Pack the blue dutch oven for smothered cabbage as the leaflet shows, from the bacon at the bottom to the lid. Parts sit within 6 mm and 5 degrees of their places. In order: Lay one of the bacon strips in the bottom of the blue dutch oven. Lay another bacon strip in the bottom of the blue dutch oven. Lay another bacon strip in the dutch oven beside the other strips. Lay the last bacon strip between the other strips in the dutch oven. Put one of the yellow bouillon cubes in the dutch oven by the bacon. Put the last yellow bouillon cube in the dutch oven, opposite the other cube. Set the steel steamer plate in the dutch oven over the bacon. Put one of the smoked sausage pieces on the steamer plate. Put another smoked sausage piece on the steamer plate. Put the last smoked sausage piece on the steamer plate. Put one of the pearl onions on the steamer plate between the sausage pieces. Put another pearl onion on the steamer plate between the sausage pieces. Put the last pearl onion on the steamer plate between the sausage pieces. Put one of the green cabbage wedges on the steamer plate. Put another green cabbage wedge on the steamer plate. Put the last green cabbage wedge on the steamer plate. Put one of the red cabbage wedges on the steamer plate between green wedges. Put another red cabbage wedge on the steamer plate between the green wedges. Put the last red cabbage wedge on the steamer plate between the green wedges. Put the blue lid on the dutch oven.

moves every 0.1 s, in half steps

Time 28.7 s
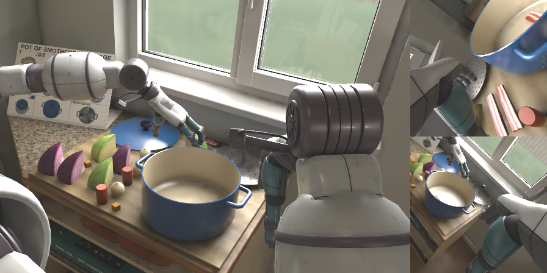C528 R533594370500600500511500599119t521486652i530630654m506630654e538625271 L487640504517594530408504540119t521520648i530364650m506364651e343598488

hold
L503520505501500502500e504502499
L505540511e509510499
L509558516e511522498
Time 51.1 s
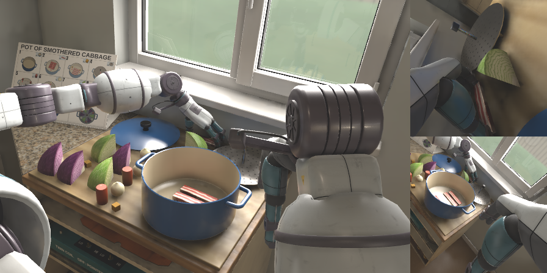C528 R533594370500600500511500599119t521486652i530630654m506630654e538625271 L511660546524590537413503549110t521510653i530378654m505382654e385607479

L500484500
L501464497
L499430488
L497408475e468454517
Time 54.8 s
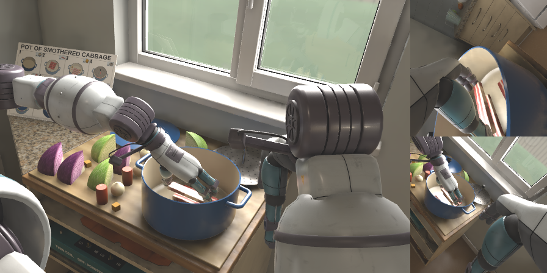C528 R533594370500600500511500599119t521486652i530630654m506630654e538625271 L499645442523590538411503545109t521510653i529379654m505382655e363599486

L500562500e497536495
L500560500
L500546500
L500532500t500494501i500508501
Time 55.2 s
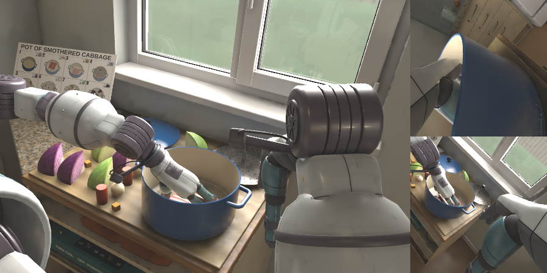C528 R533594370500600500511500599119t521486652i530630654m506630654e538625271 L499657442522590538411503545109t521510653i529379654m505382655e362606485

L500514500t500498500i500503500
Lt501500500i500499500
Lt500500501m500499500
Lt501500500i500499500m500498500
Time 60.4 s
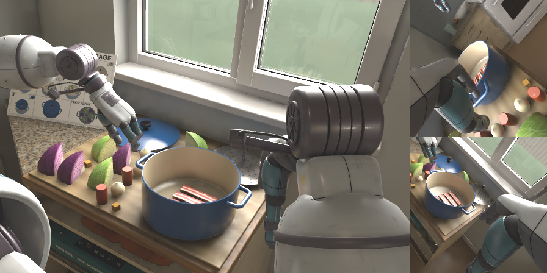C528 R533594370500600500511500599119t521486652i530630654m506630654e538626272 L450626469519595524418502557025t521475654i523413655m509446593e309589484

L388540563491510508500t500498499i500506499m500500499e403518465
L389544562492510510500t500499500i500502500m500500499e412520464
L391546560492508510500t500496500i500502500m499500500e422512464
L396544560492508510500t500497500i500501500m499500500e430508466
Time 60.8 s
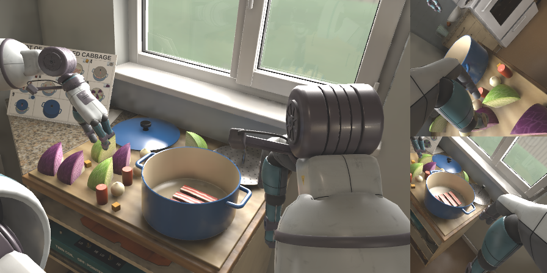C528 R533594370500600500511500599119t521486652i530630654m506630654e538625272 L431633479516597518421501562021t521472653i523416655m509446592e291592477

L413538550493506507500i500501500m500500501
L437526536495504506500t500498500i500499500
L466516518i500499500
L488506508t500499500
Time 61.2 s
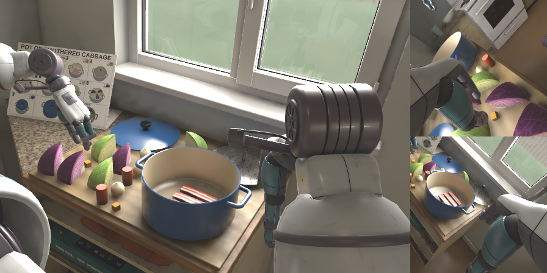C528 R533594370500600500511500599119t521486652i530630654m506630654e538625272 L414640488513598513424501564017t521469653i523415655m508446593e282594472

hold
hold
hold
hold
L499520503501502502500
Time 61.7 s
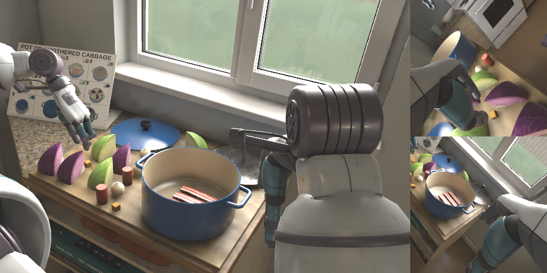C528 R533594370500600500511500599119t521486652i530630654m506630654e538625271 L414640488512598513423500564017t521468653i523415655m508446593e282594472

L502540506
L506558508
L507560510e506516501
L506560508e506514501
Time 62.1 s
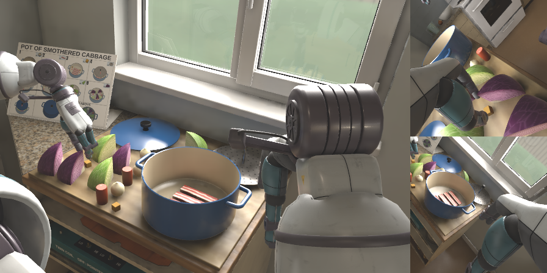C528 R533594370500600500511500599119t521486652i530630654m506630654e538625271 L415648490511598514424500565017t521468653i523415655m508446593e284597472

L503552508
L503540505
L502526503
L501514502
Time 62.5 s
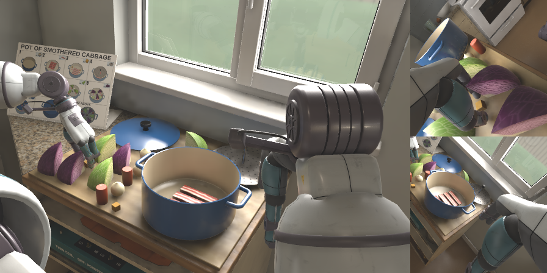C528 R533594370500600500511500599119t521486652i530630654m506630654e538625271 L415659491511598514424500565017t521468653i523415655m508446593e285600472

L501504502
hold
Lt500498500i500501500
Lt500494500i500504500
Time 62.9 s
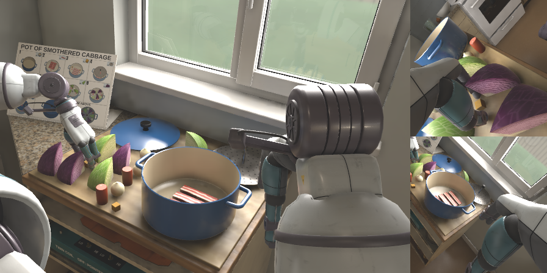C528 R533594370500600500511500599119t521486652i530630654m506630654e538625271 L415659491511598514424499565016t522467653i523416655m508446593e285600472

Lt500491500i501508500
Li501510500
Lt500495500i501505500
Lt500496500i500505500
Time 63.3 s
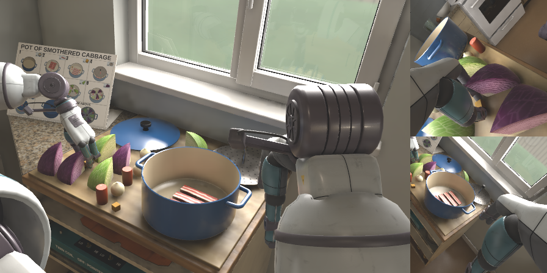C528 R533594370500600500511500599119t521486652i530630654m506630654e538625271 L415659491511598514424500565005t522460654i524424655m508446593e285600472

Lt500498499i500502499m500500499
Lm500500497
Lm500500496
hold
Li500501500m500500498
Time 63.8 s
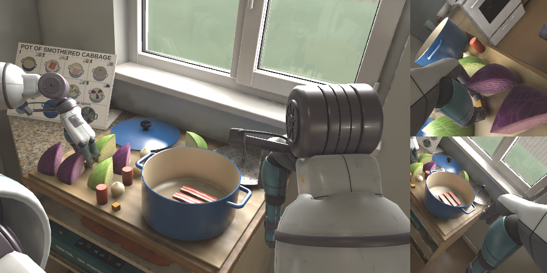C528 R533594370500600500511500599119t521486652i530630654m506630654e538625271 L415659491511598514424500565004t522460653i524424654m508446590e285600472

hold
hold
L500484500500498500500
L500464500500494500500
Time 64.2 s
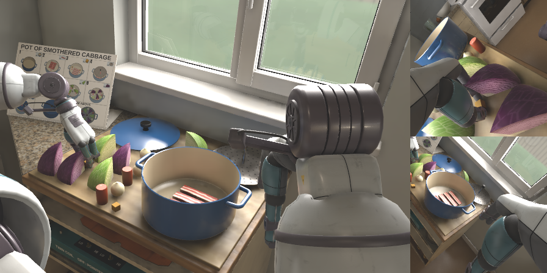C528 R533594370500600500511500599119t521486652i530630654m506630654e538625271 L415658491511598514424500565005t522460653i524424655m508446589e285600472

L500432500500488500500
L502408499500484500500e490462500
L507390495500478500500e494450502
L515384490500470500500
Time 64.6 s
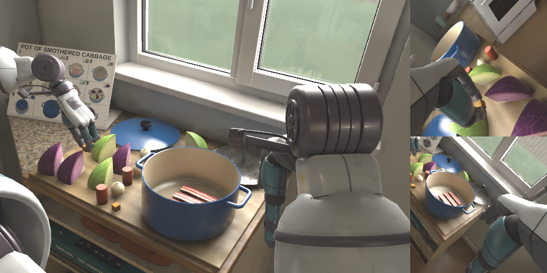C528 R533594370500600500511500599119t521486652i530630654m506630654e538625271 L416641491510598515417500556005t522460653i524424655m508446589e283593472

L535390481500458500500
L556404471500448500500
L574430463500442500500
L584454459500438500500
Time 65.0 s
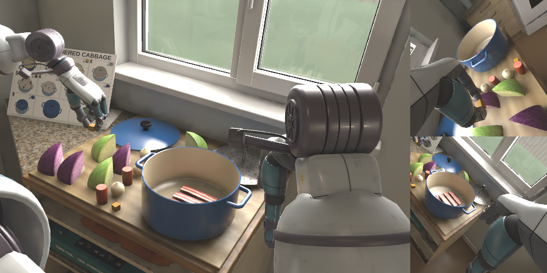C528 R533594370500600500511500599119t521486652i530630654m506630654e538625271 L424623487505598517405499530005t522460653i524424655m508446589e288585476

L589476456500436500500e584464537
L593488455502436499500
L595498454502436499500
L594504453502436499500
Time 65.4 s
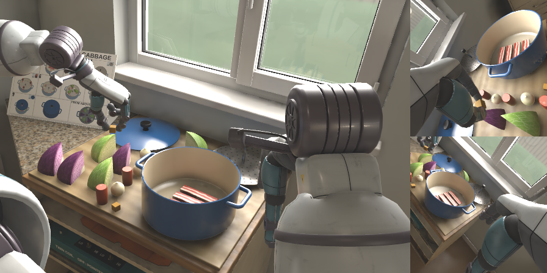C528 R533594370500600500511500599119t521486652i530630654m506630654e538625271 L444618477495599516402499480005t522460653i524424655m508446589e308579484

L595506454503436501500e649480533
L595510454503436501500e664476523
L595516454503436501500e673478512
L593518455503438501500e673484500
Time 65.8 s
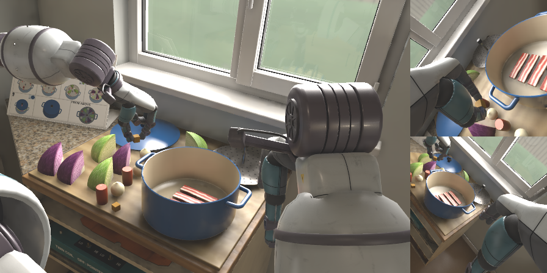C528 R533594370500600500511500599119t521486652i530630654m506630654e538625271 L462619468489599513420499439005t522460653i524424655m508446589e340575489

L590522455503438501500e676494488
L587522457504440502500e665492479
L571520466502452503500e633480474
L552512474501466502500e594466474
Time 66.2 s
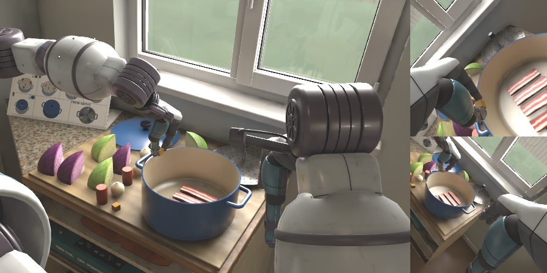C528 R534594370500600500511500599119t521486652i530630654m506630654e538625271 L479623459484598508450499413005t522460653i524424655m508446589e371572485

L524510486501480502500e552474484
Le519484492
hold
hold
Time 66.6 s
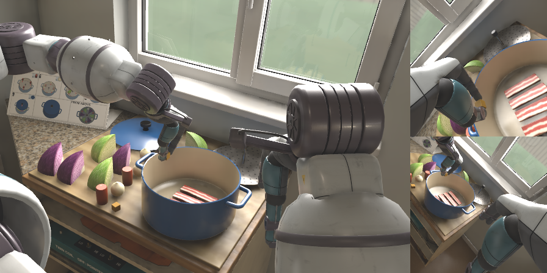C528 R533593370500600500511500599119t521486652i530630654m506630654e538625272 L482623457483598507458500409005t522460653i524424655m508446589e377568483

hold
L505522497502502499500e500494500
L507546495e503484498
L504570495e511506498
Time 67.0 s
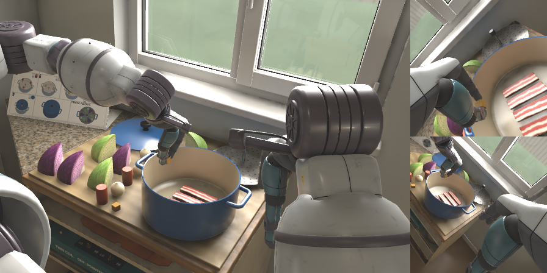C528 R533594370500600500511500599119t521486652i530630654m506630654e538625271 L483629457484598508457500409005t522460653i524424655m508446589e378567483

L502580499e510530500
L500592500e503548505
L499590503e502544503
L498582501
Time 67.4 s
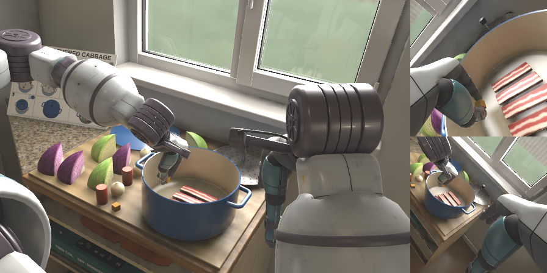C528 R533594370500600500511500599119t521486652i530630654m506630654e538625272 L483646457483598508457500409005t522460653i524424655m508446589e380574483

L499574498
L499552498
L500532500t500499500m500500499
L500514500i500501500m500500499
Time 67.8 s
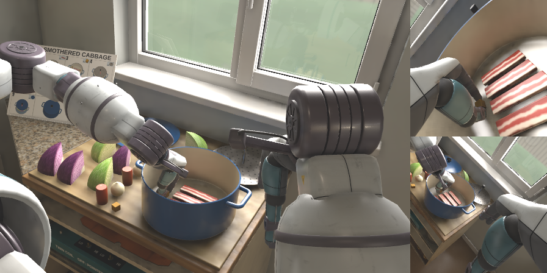C528 R533594370500600500511500599119t521486652i530630654m506630654e538625272 L483658456484598508457500409005t522460653i524424655m508445589e380582483

L500506500t500501500i500499500m500500501
Lm500500501
Lt500501500i500498500
Lt500501500i500498500
Lt500503500i499495500
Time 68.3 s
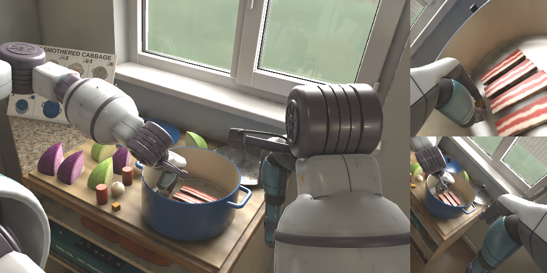C528 R533594370500600500511500599119t521486652i530630654m506630654e538625272 L483658457484598508457501409006t521461653i524424654m508445589e380582483

Lt500505500i499493501
Lt500506500i499492501
Lt501505500i499493501
Lt500501500i499493501
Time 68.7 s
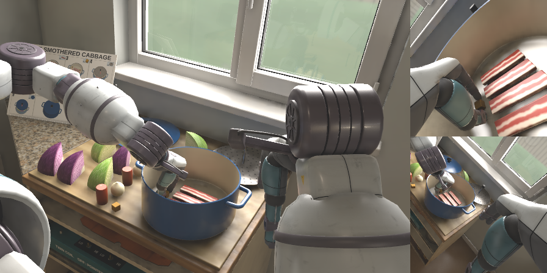C528 R533594370500600500511500599119t521486652i530630654m506630654e538625271 L483658456484598508457501410014t521467653i523419655m508445589e380582483

Lt500499500
hold
hold
L501478502t500502500i499493500m500500502e500482500
L501450502e496466501
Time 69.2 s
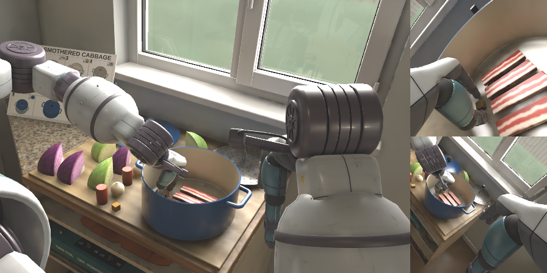C528 R533594370500600500511500599119t521486652i530630654m506630654e538625271 L483655457484598508457500410017t521467653i522413655m509445590e380581483

L500410500i500499500m500500502e494448499
L496386498500500500500i500503500m500500502e486434500
L488370494499502498500i500504500e482430498
L475374488498504497500i500503500e465436502
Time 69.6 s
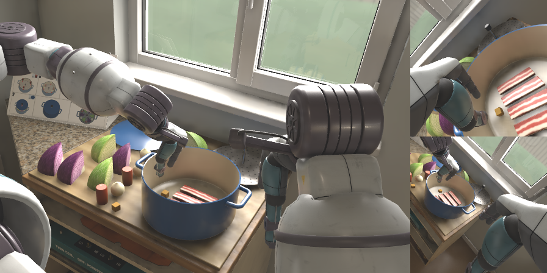C528 R533594370500600500511500599119t521486652i530630654m506630654e538625272 L482632456485599508457501410017t521468653i522415655m509446592e378569483

L443412474495510493500e436462513
L411452462493514490500e404488523
L387490452491518487500e381508524
L380516449490520485500e372524518
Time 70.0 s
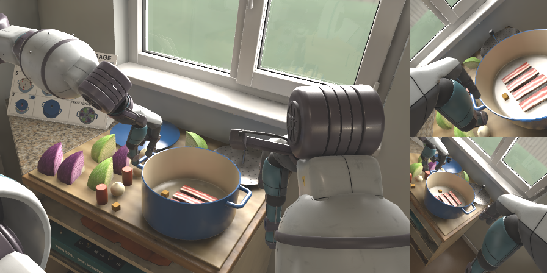C528 R533594370500600500511500599119t521486652i530630654m506630654e538626272 L464623448494600505448501415017t521468653i523415655m509446592e360564486

L396552455491516487500
L422578464492512491500
L455588477493508497500
L482570491e482544502
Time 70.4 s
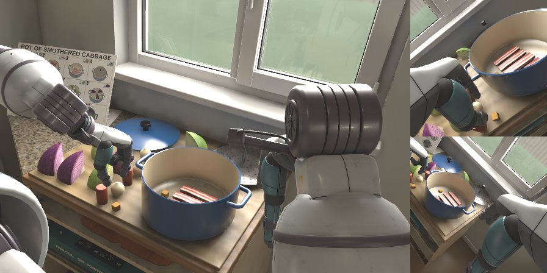C528 R533594370500600500511500599119t521486652i530630654m506630654e538626272 L450637441500600501441501419017t521468653i523416655m509446592e342575489

L496542498e498520501
hold
hold
hold
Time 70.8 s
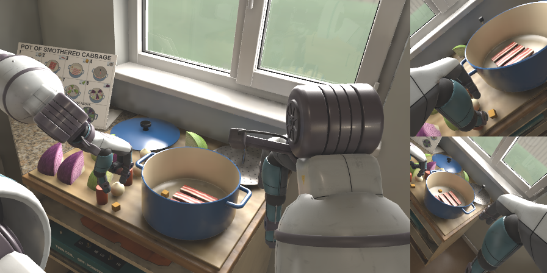C528 R533594370500600500511500599119t521486652i530630654m506630654e538625272 L450641441500600501441501419017t521468653i523416655m509446592e342578489

hold
L500518500
L500538500
L498556501
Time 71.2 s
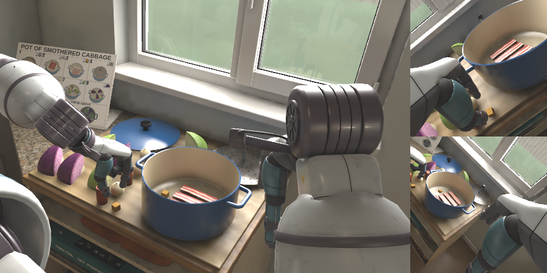C528 R533594370500600500511500599119t521486652i530630654m506630654e538625272 L450646441500600501441500419017t521468653i523416655m509446592e342580489

L498560501e498536501
L498558501e500532500
L500550500e500528500
L502538499e498524501
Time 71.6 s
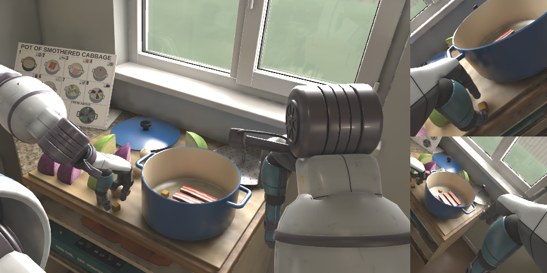C528 R533594370500600500511500599119t521486652i530630654m506630654e538625272 L450657441500600501441500419017t521468653i523416655m509446592e342587489

L500526500
L500512500
hold
hold
Lt500499500i500502500
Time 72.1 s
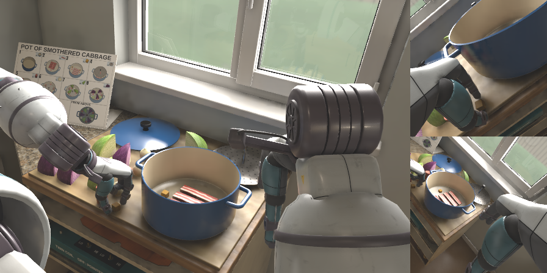C528 R533594370500600500511500599119t521486652i530630654m506630654e538625272 L450659441500600501441501419017t521468653i523416655m509446592e342589489

Lt500496500i501506500
Lt500492500i501509500
Lt500490500i501506500
Lt500496500i501506500
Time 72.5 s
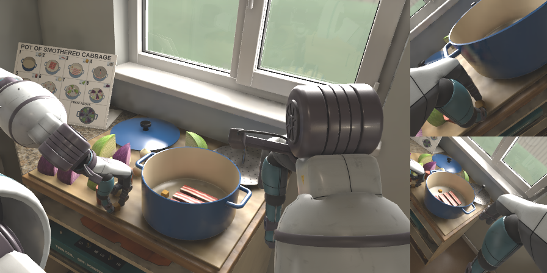C528 R533594370500600500511500599119t521486652i530630654m506630654e538625272 L450659441500600501441501419005t521460653i524423655m509445592e342589489

Lt500497500
Lt500500499i500503499m500500499
Lt500499499m500500498
Lm500500497
Lt500497500i500502500m500500497
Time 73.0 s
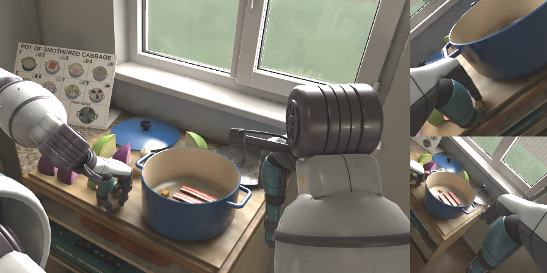C528 R533594370500600500511500599119t521486652i530630654m506630654e538625272 L450659441500600501441501419005t521461653i524425655m509445590e342589489

hold
hold
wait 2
L500484500
L500462500
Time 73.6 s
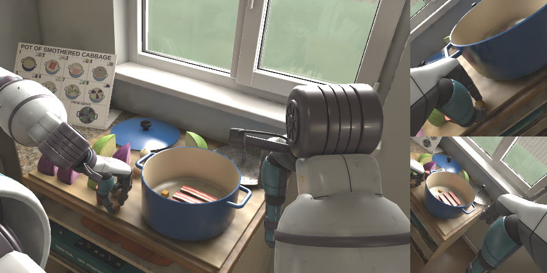C528 R533594370500600500511500599119t521486652i530630654m506630654e538625272 L450657441500600501441501419005t521460653i524425655m509445589e342589489

L500430500e497454502
L502404499e498436501
L509384499e500422500
L520380498e517426496
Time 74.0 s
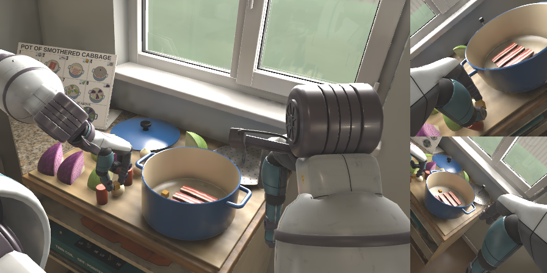C528 R533594370500600500511500599119t521486652i530630654m506630654e538625272 L451637441500600501441501419005t521460653i524425655m509445589e342578489

L549392498498496501500e549430493
L579414494498494501500
L608446494500492500500
L622486491500490500500e628488482
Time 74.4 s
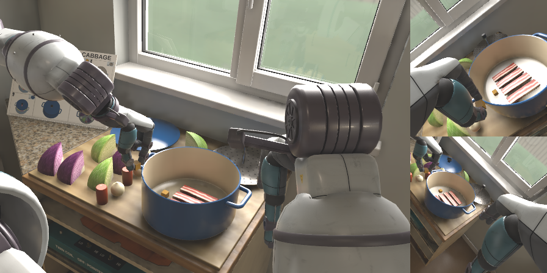C528 R533594370500600500511500599119t521486652i530630654m506630654e537625272 L468622440500600500445500417005t521460653i524425655m509445589e356567487

L628500492500488500500e629492476
L628504492500488500500e625494470
L628502492502490499500
L628506492503490498500
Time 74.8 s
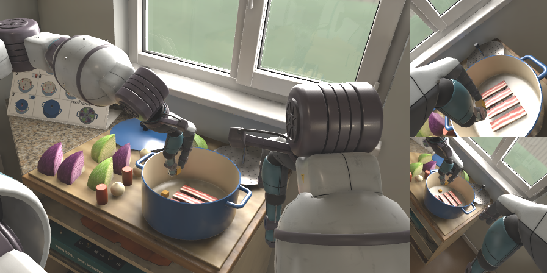C528 R533594370500600500511500599119t521486652i530630654m506630654e538625272 L494623438499600500451499413005t521460653i524425655m509445589e382565481

L626510493503490498500e610508456
L622508494501490497500e602502451
L600506494501492497500
L571504494502494496500
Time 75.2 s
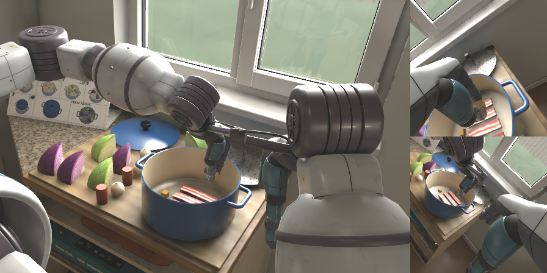C528 R534594370500600500511500599119t521486652i530630654m506630654e538625271 L514624437498600499457499410005t521460653i524425655m509445589e403566472

L536504499502496496500
L511502502
hold
hold
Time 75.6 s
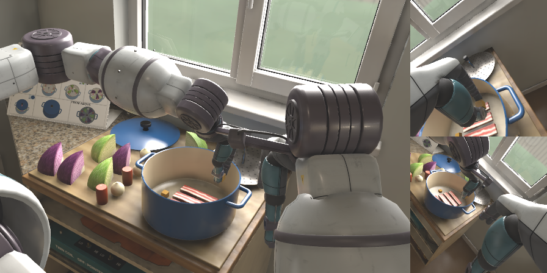C528 R533594370500600500511500599119t521486652i530630654m506630654e538625272 L519624437500600500458500409005t521460653i524425655m509445589e407567469

hold
L502520499
L502540499
L500558500e507530500
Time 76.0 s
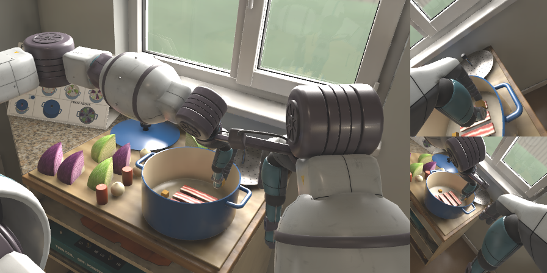C528 R533594370500600500511500599119t521486652i530630654m506630654e538625272 L519628437500600500458500409005t521460653i524425655m509445589e407570470

L500562500e501524502
L499566498e503528501
L500560500
L497568499500498500500
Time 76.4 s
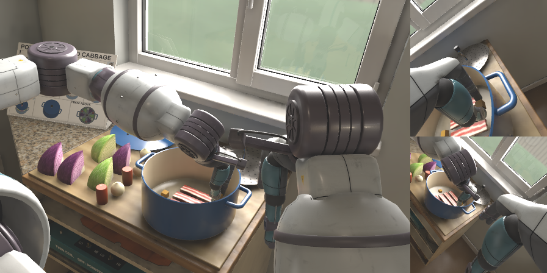C528 R533594370500600500511500599119t521486652i530630654m506630654e538625272 L519643437500600500458500409005t521460653i524425655m509445589e408576470

L500562500
L500562500
L500558500e506528498
L500546500
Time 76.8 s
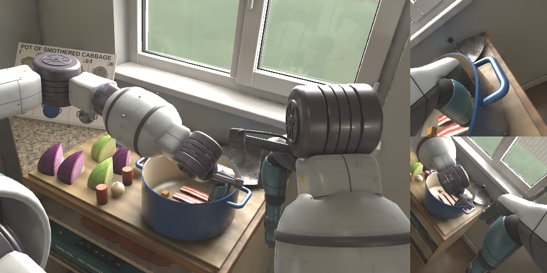C528 R533594370500600500511500599119t521486652i530630654m506630654e538625272 L519655437500600500459500409005t521460653i524425655m509445589e408583470

L500530500t501498499m500500499
L500512500t500499500i500501500m500500499
Lt500501500i500499500m500500501
L500500500m500500501
Lt500501500i500499500
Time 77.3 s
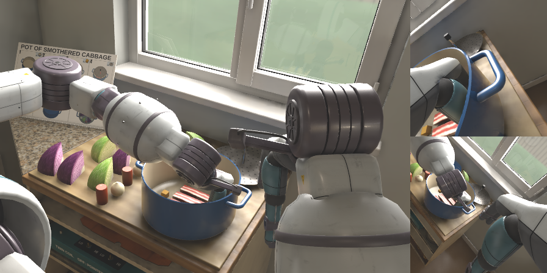C528 R533594370500600500511500599119t521486652i530630654m506630654e538625272 L519658437500600501459501409006t521461653i524424655m509445589e409585470

Lt500501500i500498500
Lt500503500i499497500
Lt500506500i499493500m500500501
Lt500504500i499495500m500500502
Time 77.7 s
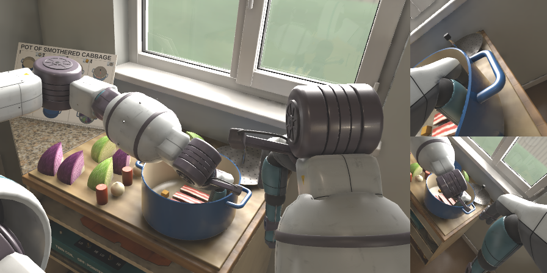C528 R533594370500600500511500599119t521486652i530630654m506630654e538625272 L519658437500600500459501409013t521465653i523419655m509445590e409585470

Lm500500502
Lm500500502
Li500500499m500500502
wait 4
L500478500
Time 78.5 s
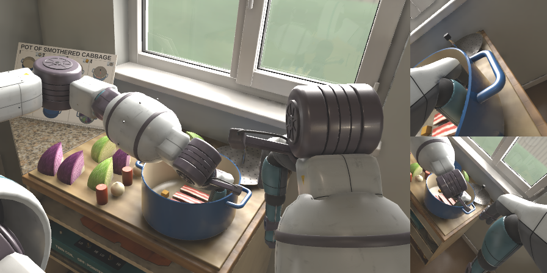C528 R533594370500600500511500599119t521486652i530630654m506630654e538625272 L519657437500600500459500409014t521466653i523418655m509445593e409585470

L500452500t501502500i500498500
L502416503t500505500i499494500e494448502
L504396509t500507500i499493500e496440501
L511382526500502500500t500505500e491436501
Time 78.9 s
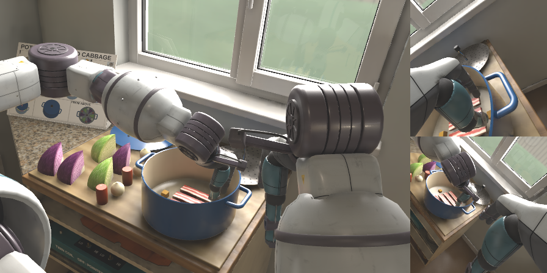C528 R533594370500600500511500599119t521486652i530630654m506630654e538625272 L520640438501600501459501409023t521472653i522412655m509445593e408577470

L515394543e485444503
L526402569500502500500
L530424586500504500500
L536446602500504500500e492482503
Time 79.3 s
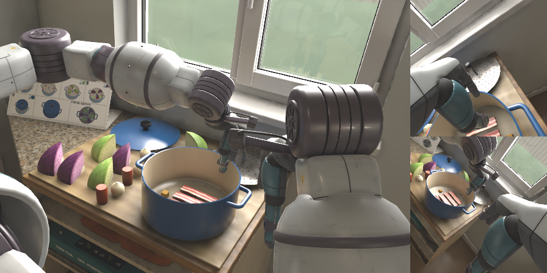C528 R533594370500600500511500599119t521486652i530630654m506630654e538625272 L525622452500600500457500410025t521473653i522411655m509445593e405567470

L541458608500504500500e497484499
L544476613500504500500e499496498
L543488616501506497500e508504497
L543506616e511516495
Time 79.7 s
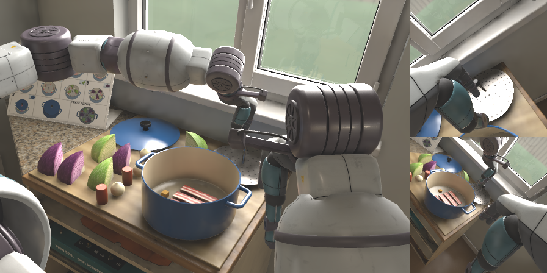C528 R533594370500600500511500599119t521486652i530630654m506630654e538625272 L534617475499600500454499411025t521473653i522410655m509445593e406566470

L542518617503504498500e520524491
L542528614503504498500e527530486
L541534605501504497500e534532482
L533528587502504496500e527524483
